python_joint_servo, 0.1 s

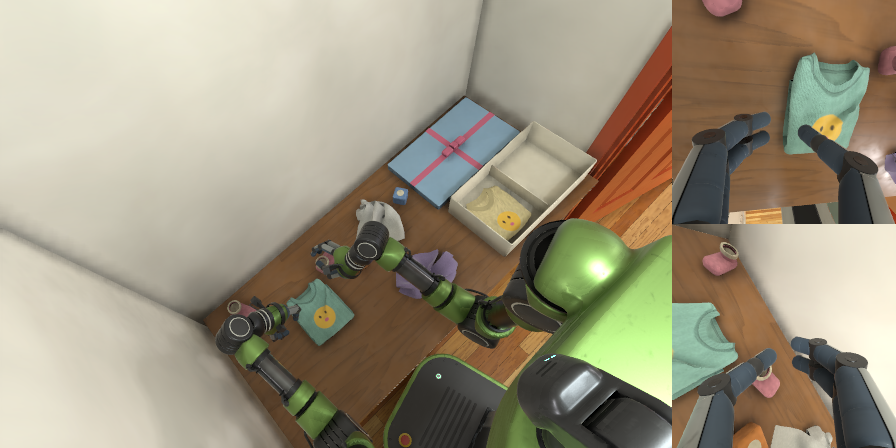R joints 1 1 118 28 -98 28, 597 -160 164, 83 12 -54, 50 -58 64, 16, tips 0 -17 145, 12 16 146, -12 16 146. L joints -9 26 82 50 -106 100, 584 37 101, -4 -14 -99, -25 -96 14, 30, tips 0 24 146, 12 -23 147, -12 -23 147. Torso joints 586. Base. Camera 185 80 1257, 35 -29 -89, -83 -54 -15
right.servo_j([0.016, 0.026, 2.065, 0.493, -1.712, 0.489])
right.gripper.move(0.016)
right.move_thumb(0.000, -0.017, 0.145)
right.move_index(0.012, 0.016, 0.146)
right.move_middle(-0.012, 0.016, 0.146)
left.servo_j([-0.160, 0.448, 1.428, 0.878, -1.846, 1.740])
left.gripper.move(0.030)
left.move_thumb(0.000, 0.024, 0.146)
left.move_index(0.012, -0.023, 0.147)
left.move_middle(-0.012, -0.023, 0.147)
torso.move(0.586)
base.move(0.000, 0.000, 0.000)

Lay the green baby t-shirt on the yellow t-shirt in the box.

right.servo_j([0.035, 0.054, 2.032, 0.571, -1.731, 0.865])
right.move_index(0.012, 0.016, 0.147)
right.move_middle(-0.012, 0.016, 0.147)
left.move_thumb(0.000, 0.024, 0.145)
